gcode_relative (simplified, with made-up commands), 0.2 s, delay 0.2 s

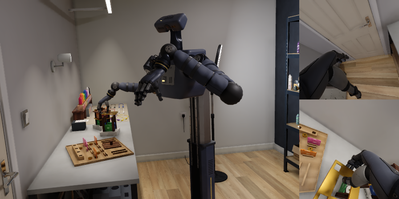R 249 -684 204, 0 2 -100, 84 -54 -1, 26, tips 14 24 126, 21 65 125, 4 65 126, -13 81 122, -28 83 109. L 457 319 436, 0 0 -100, -100 0 0, 96, tips 15 12 123, 21 -106 124, 4 -106 125, -13 -107 122, -28 -104 102. Base. Camera 1071 1307 625, -52 -84 -16, -84 54 -6

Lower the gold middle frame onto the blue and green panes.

T1 G91 G1 X-12.0 Y-37.3 Z-0.9 A0.4 B0.2 C-1.2 S10.8
